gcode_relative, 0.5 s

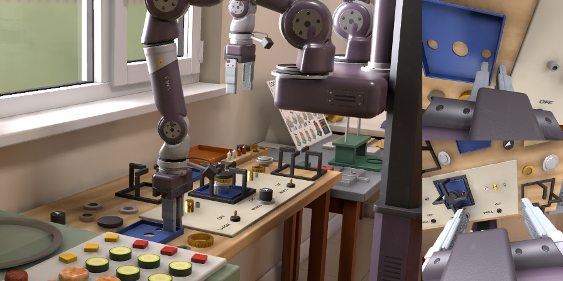R 377 -170 273, 0 0 -100, 0 -100 0, 94. L 305 304 17, -1 0 -100, 0 -100 0, 17. Base. Camera -432 1540 514, 45 -87 -21, -88 -47 3

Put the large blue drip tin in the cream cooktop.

T2 G91 G1 X-0.2 Y-0.7 Z1.2 A0.0 B0.1 C0.5 S0.0
